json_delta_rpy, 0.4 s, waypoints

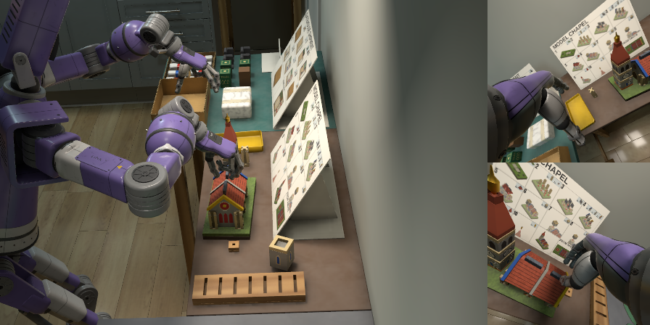R 474 -283 179, 0 0 -100, 83 -56 0, 26, tips 15 27 124, 24 68 125, 6 67 125, -10 40 66. L 568 61 254, 0 0 -100, -87 50 0, 96, tips 15 12 123, 23 -106 124, 6 -106 125, -10 -40 66. Base. Camera -103 -1550 1166, 37 74 -57, 87 -49 -7

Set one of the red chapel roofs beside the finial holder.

{"right": {"position": {"x": -0.9, "y": 0.1, "z": -5.3}, "rotation": {"roll": -0.1, "pitch": 0.0, "yaw": 0.0}, "grip": 0.26, "thumb": {"thumb_x": 0.0, "thumb_y": 0.8, "thumb_z": -0.5}, "index": {"index_x": 0.0, "index_y": -0.2, "index_z": -0.3}, "middle": {"middle_x": 0.0, "middle_y": 0.2, "middle_z": 0.1}, "ring": {"ring_x": 0.1, "ring_y": -0.2, "ring_z": 0.1}}, "left": {"position": {"x": 25.6, "y": -75.3, "z": -44.1}, "rotation": {"roll": -0.1, "pitch": -0.2, "yaw": -10.4}, "thumb": {"thumb_x": 0.0, "thumb_y": -0.2, "thumb_z": 0.1}, "index": {"index_x": -0.6, "index_y": -0.1, "index_z": 0.0}, "middle": {"middle_x": -0.5, "middle_y": 0.0, "middle_z": 0.0}, "ring": {"ring_x": -0.1, "ring_y": 0.5, "ring_z": 0.1}}}
